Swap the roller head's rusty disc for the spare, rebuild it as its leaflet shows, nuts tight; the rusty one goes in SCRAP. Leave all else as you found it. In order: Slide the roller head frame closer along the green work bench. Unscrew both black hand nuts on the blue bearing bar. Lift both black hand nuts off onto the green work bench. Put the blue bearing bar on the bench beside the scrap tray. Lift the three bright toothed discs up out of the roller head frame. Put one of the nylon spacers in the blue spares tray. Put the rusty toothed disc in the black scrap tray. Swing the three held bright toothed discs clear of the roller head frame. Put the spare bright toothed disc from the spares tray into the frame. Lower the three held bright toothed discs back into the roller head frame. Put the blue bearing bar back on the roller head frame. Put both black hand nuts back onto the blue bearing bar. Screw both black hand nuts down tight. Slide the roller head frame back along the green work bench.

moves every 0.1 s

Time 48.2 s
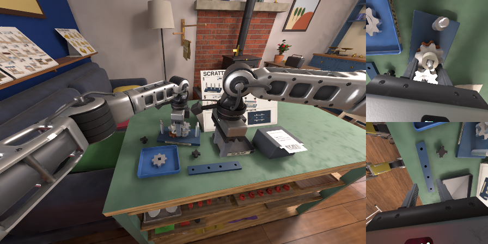C537 R527577317500600500488500599045e595524292 L493594359500600500513500599044e447539304 E499536

L501478501
L500477500
L500477500
L500478500
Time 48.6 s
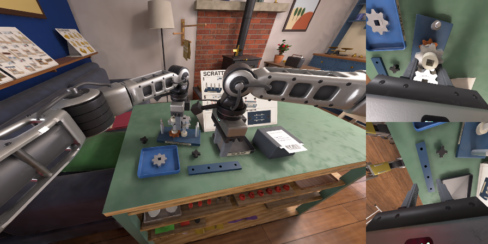C537 R527576317500600500488500599045e595524292 L493585360500600500513500599044e447534304 E499536

L500478500
L497479500
L481483505
R497500502500501500500 L462487509
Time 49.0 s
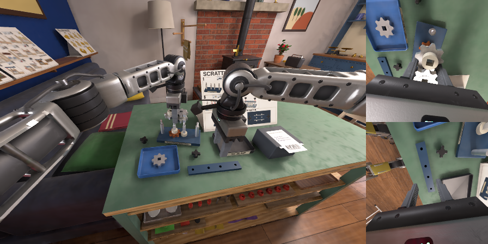C537 R527576317500600500488500599045e595524293 L487577361499600500513500599044e445530304 E499536

R484500517500503500500 L451492511
R471500532500505500500 L450496511
R465500539500506500500 L450499512
R464500539500507500500 L450500512
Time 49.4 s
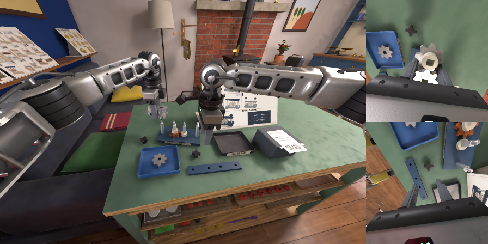C537 R515576331500600499496501600045e582524299 L465576366500600500513500599044e432530303 E499536

R464500539501507500500 L452506511
R464500539501506500500 L457515510
R465500539501506500500 L469529507
R466500538501506500500 L482540504
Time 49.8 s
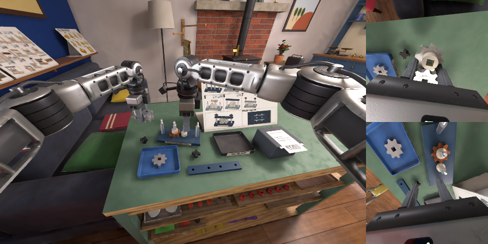C537 R499576348500600499506501600045e560524305 L449586370500600500513500599044e425533302 E499536

R472500531501505500500 L490537502
R479500524501504500500 L494527502
R483500520501504501500 L495522501
R483500519501503501500 L496522501
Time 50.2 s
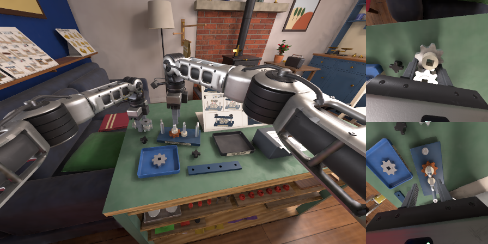C537 R490577358500600499512501599045e540526305 L446600371500600500513500599044e424540302 E499536

R488500513501502500500 L496514501
L499504500
hold
hold
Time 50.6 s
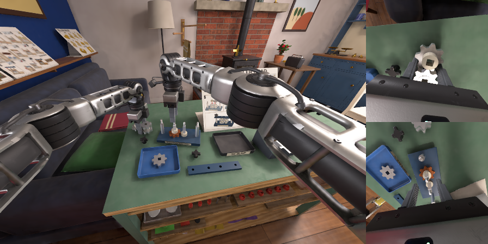C537 R488577360500600500513500599045e530527303 L445603371500600500513500599044e425542302 E499536

hold
R500513500
R500527500
R501533500
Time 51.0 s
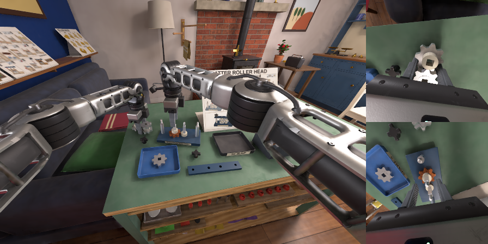C537 R487584360500600500513500599045e531530303 L445603371500600500513500599044e425542302 E499536

R501531500
R500527500
R499522500
R500513500
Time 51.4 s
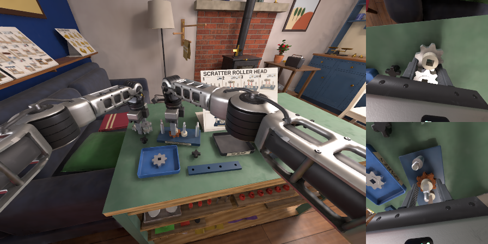C537 R488595360500600500513500599045e531536303 L445603371500600500513500599044e425542302 E499536

hold
hold
R500499499500500500470
hold
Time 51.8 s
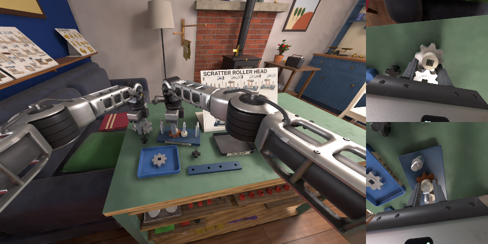C537 R488596360500600500513500599028e531536303 L445603371500600500513500599044e425542302 E499536

hold
hold
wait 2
R500483500
R500467500
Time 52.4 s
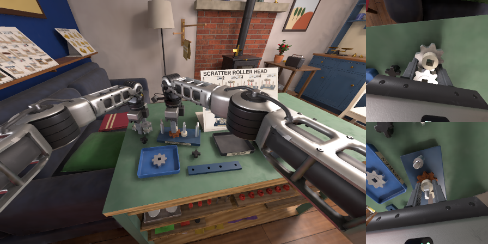C537 R488591360500600500513500599027e532535303 L445603371500600500513500599044e425542302 E499536

R500460500
R499463498500499500500
R494474485500496500500
R489485471500494500500
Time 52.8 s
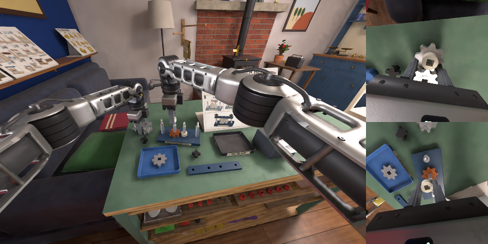C537 R486577356500600501509499600027e534527304 L446603371500600500513500599044e425542302 E499536

R487494462500492500500
R484501456499491500500
R483512455499491500500
R485522458499491500500
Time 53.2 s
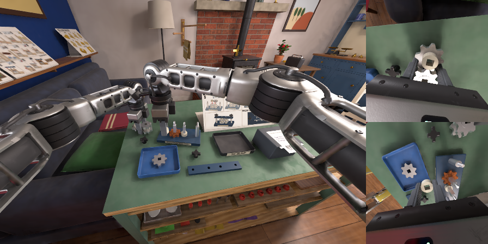C537 R479580338500600501496499600027e543526305 L445603371500600500513500599044e425542302 E499536

R486529462499492500500e504510501
R486531464499492501500e499510501
R490524473500494501500e498509501
R496510488
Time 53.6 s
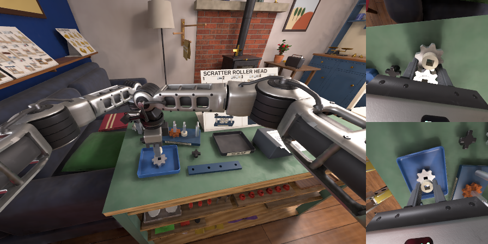C537 R474591325500600501486499599027e544529306 L445602371500600500513500599044e425542302 E499536

hold
R500500500499500500500
hold
hold
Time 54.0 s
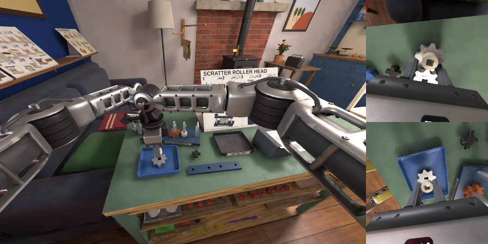C537 R474591325500600500486500599027e544530306 L445602371500600500513500599044e425542302 E499536

R500507499
R500520499
R501523499
R501515500
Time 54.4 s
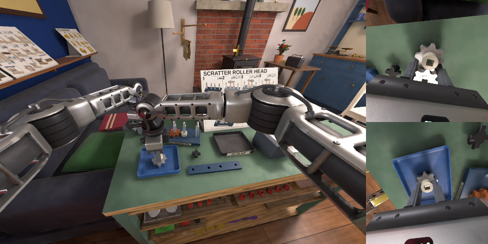C537 R474598324500600500486500599027e543533306 L445602371500600500513500599044e425542302 E499536

R500507499
hold
R500501500
hold
R500500500500500500522
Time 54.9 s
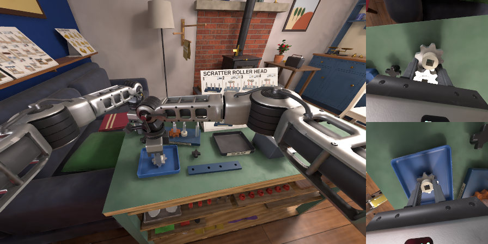C537 R474599325500600500486500599027e543534306 L445602371500600500513500599044e425542302 E499536

hold
hold
hold
R500500500500500500505
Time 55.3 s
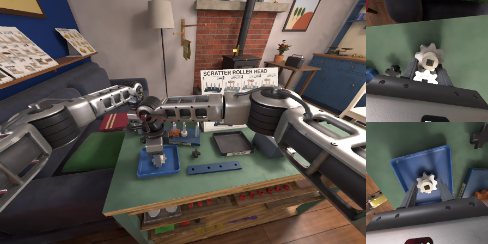C537 R474599325500600500486500599054e543534306 L445602371500600500513500599044e425542302 E499536

R502489504
R504472510500502500509
R507463517500504500500
R509464524500506500507
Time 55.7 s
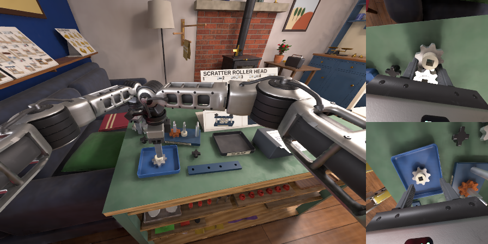C537 R476588330500600500490500600070e544530306 L445602371500600500513500599044e425542302 E499536

R511468529500507500500
R512471532500507500500
R513478535500507499500
R515487539501508499500
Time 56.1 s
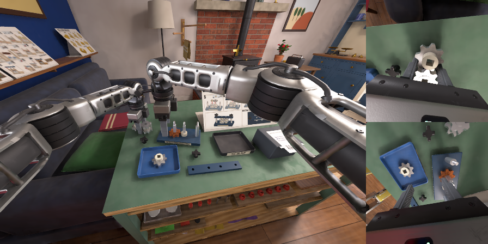C537 R482577345500600499502501600070e542524305 L445602371500600500513500599044e425542302 E499536

R515495539501508500500
R513499536501508500500
R511500531500507500500
R507500518500504500500
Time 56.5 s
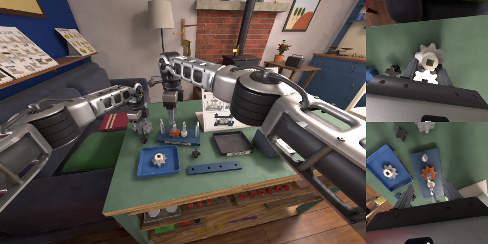C537 R487576360500600499513501599070e532526303 L445602371500600500513500599044e425542302 E499536

hold
hold
hold
R500517501
